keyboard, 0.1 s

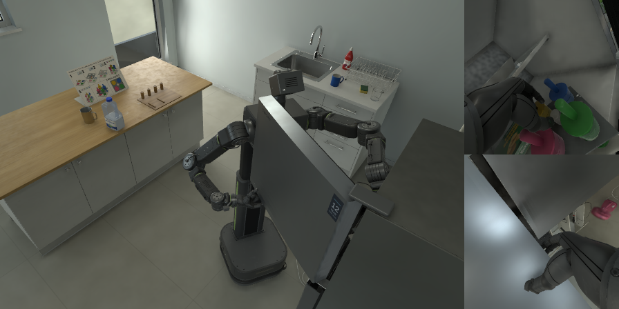R 168 1060 921, 72 -68 12, 69 71 -13, 60, tips 13 3 105, 20 76 105, 5 75 105, -8 34 55, -18 33 50. L 578 929 666, 7 97 -22, -25 23 94, 18, tips 13 -18 105, 13 -61 106, 5 -37 62, -9 -34 56, -18 -33 50. Base. Camera 2287, 2 66 75, 100 -4 0

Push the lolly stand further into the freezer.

R> x1 L> a3 w13 k4 l1 x3 thumb 0 1 0
